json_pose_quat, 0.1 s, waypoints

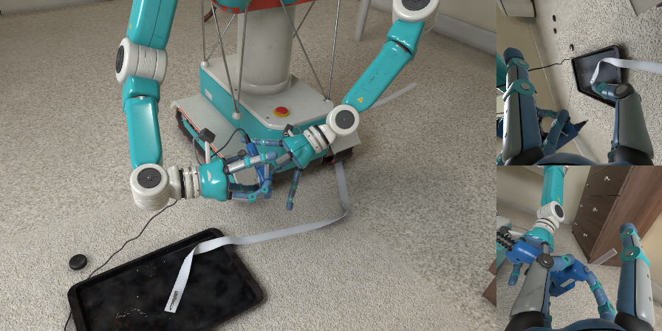R 442 -283 314, 29 96 -3, 86 -27 -43, 25, tips 0 -18 122, 78 0 121, 0 20 122, -82 0 119. L 361 -227 226, -17 -84 -52, -54 52 -67, 53, tips 0 33 123, 92 0 112, 0 -33 123, -93 0 112. Camera 907 -612 803, -65 41 -64, 51 86 3
{"right": {"position": [0.442, -0.283, 0.314], "rotation": [0.531, -0.656, -0.290, -0.452], "gripper": 0.025, "thumb": [0.000, -0.018, 0.122], "index": [0.078, 0.000, 0.121], "middle": [0.000, 0.020, 0.122], "ring": [-0.082, 0.000, 0.119]}, "left": {"position": [0.361, -0.227, 0.226], "rotation": [0.209, 0.210, -0.845, 0.445], "gripper": 0.053, "thumb": [0.000, 0.033, 0.123], "index": [0.092, 0.000, 0.112], "middle": [0.000, -0.033, 0.123], "ring": [-0.093, 0.000, 0.112]}}

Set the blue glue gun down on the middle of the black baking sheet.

{"right": {"position": [0.442, -0.283, 0.315], "rotation": [0.531, -0.656, -0.289, -0.451], "gripper": 0.011, "thumb": [0.000, 0.003, 0.110], "middle": [0.000, -0.009, 0.103], "ring": [-0.080, 0.000, 0.120]}, "left": {"position": [0.351, -0.200, 0.242], "rotation": [0.207, 0.214, -0.844, 0.446], "gripper": 0.054, "thumb": [0.000, 0.034, 0.123], "index": [0.096, 0.000, 0.108], "ring": [-0.095, 0.000, 0.109]}}
